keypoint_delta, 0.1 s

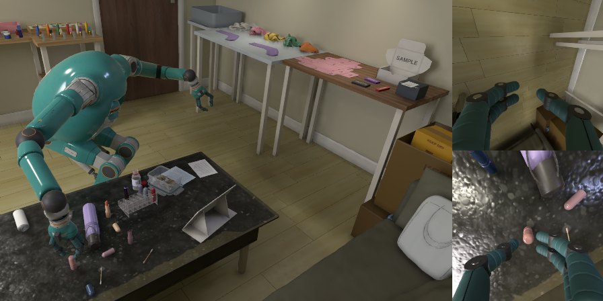R -487 951 836, 2 100 2, 100 -2 2, 27, tips 0 -23 146, 12 22 147, -12 22 147. L -57 864 1964, 49 86 12, 74 -48 46, 27, tips 0 23 145, 12 -21 146, -12 -21 146. Base. Camera 1438, 3 51 86, 100 -6 0

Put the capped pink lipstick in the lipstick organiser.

R499511499495499500504499500t500500500i500499500m500500500 L500500500503498502497502498t500501499i500500500m500500500 B500500500
